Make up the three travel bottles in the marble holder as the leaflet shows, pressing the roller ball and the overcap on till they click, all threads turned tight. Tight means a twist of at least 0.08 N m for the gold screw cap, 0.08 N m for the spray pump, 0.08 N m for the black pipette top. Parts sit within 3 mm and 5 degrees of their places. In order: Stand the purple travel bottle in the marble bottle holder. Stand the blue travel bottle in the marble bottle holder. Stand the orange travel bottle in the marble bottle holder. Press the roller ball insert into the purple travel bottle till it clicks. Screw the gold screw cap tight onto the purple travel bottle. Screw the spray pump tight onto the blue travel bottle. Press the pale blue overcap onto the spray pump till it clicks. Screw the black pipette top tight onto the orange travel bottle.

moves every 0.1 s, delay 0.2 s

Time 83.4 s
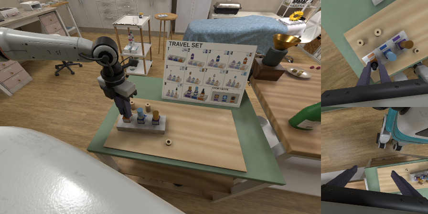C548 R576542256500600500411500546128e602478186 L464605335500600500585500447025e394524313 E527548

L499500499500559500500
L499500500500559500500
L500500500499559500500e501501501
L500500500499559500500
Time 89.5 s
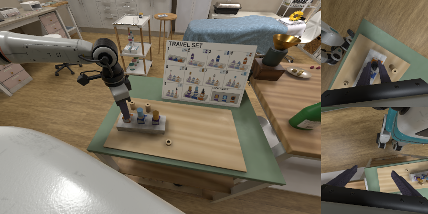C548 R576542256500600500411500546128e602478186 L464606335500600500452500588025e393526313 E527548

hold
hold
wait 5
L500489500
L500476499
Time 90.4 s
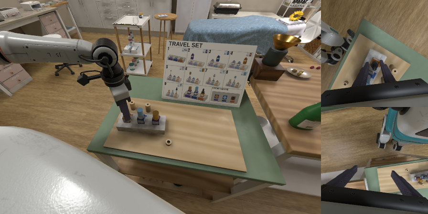C548 R576542256500600500411500546128e602478186 L464606335500600500452500588040e393526313 E527548

L498463495500499500500e494489493
L494457488500497500500
L486464474500492500500
L480476462499488500500
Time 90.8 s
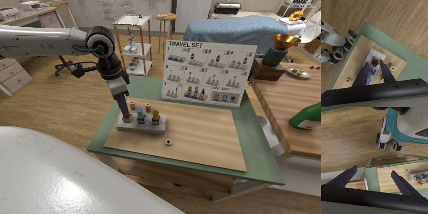C548 R576542256500600500411500546128e602478186 L463596334500600500451500587040e392523311 E527548

L481486464499489501500
L486492473499492501500
L493497486
hold
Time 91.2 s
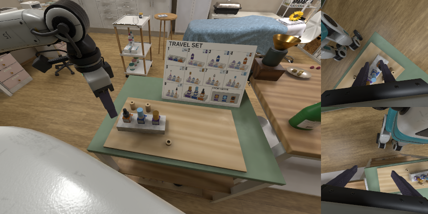C548 R576542256500600500411500546128e602478186 L456584321500600501440500580040e384526303 E527548

hold
L500500500500499500500
hold
hold
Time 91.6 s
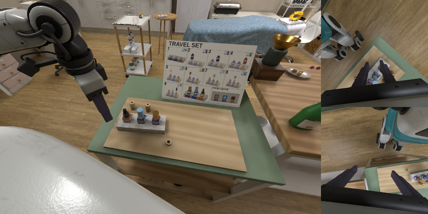C548 R576542256500600500411500546128e602478186 L454583318500600500437500578040e382528301 E527548

hold
hold
hold
hold
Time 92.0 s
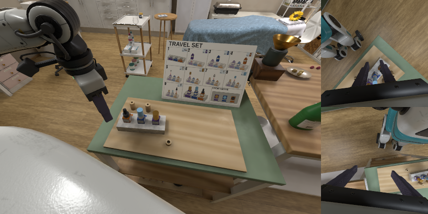C548 R576542256500600500411500546128e602478186 L454583317500600500436500577040e382528301 E527548

hold
hold
hold
hold
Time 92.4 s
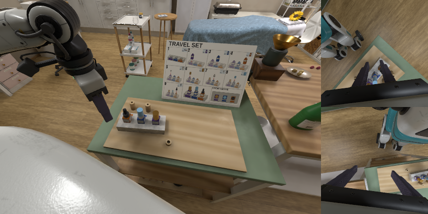C548 R576542256500600500411500546128e602478186 L454583317500600500436500577040e382528301 E527548

hold
hold
hold
hold
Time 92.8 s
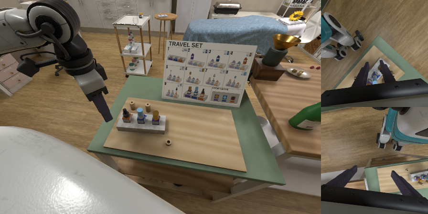C548 R576542256500600500411500546128e602478186 L454583317500600500436500577040e382528301 E527548

done
